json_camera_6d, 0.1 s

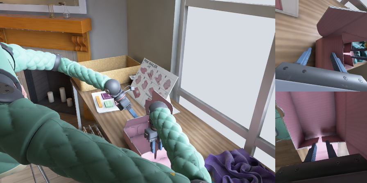R 89 271 1062, 0 89 45, 88 -22 43, 31. L -13 138 1247, 59 78 19, 21 8 -97, 65. Base. Camera 796, 0 -89 -45
{"right": {"position": [0.089, 0.271, 1.062], "rotation": [-0.482, -0.392, 0.783, 0.876, -0.219, 0.430], "gripper": 0.031}, "left": {"position": [-0.013, 0.138, 1.247], "rotation": [0.776, -0.620, 0.118, 0.210, 0.078, -0.974], "gripper": 0.065}, "base": [0.000, 0.000, 0.000]}

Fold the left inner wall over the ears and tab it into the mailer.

{"right": {"position": [0.089, 0.285, 1.067], "rotation": [-0.485, -0.383, 0.786, 0.875, -0.213, 0.436], "gripper": 0.037}, "left": {"position": [0.003, 0.162, 1.231], "rotation": [0.776, -0.620, 0.119, 0.211, 0.077, -0.974], "gripper": 0.065}, "base": [0.000, 0.000, 0.000]}
